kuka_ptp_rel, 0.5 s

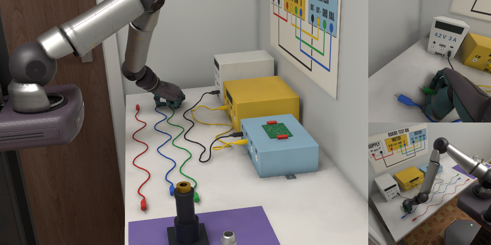R joints -17 66 44 107 44 -49 -20, 412 424 -4, -1 43 -90, 100 3 0, 12, tips 18 28 106, 17 66 107, 6 43 74, -10 40 66, -21 39 59. Torso joints 684. Base. Camera 343 -1234 608, 6 92 -38, 99 -10 -7

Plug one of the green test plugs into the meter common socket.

GRIP(3.1)
SET_thumb({thumb_x 0.0, thumb_y 2.6, thumb_z -0.1})
SET_index({index_x 1.4, index_y -6.5, index_z 0.0})
